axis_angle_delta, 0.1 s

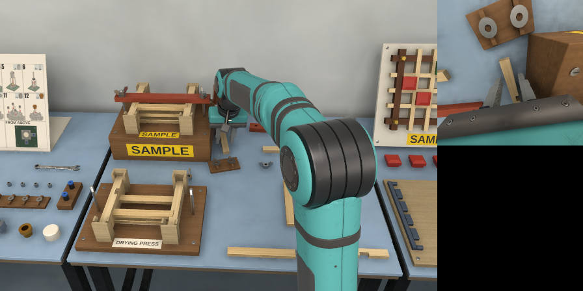R 791 135 29, 17 9 -98, -3 100 8, 34. Camera -200 213 802, 78 -5 -63, -8 -100 -2

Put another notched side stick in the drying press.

position: 0.0 0.0 -1.0
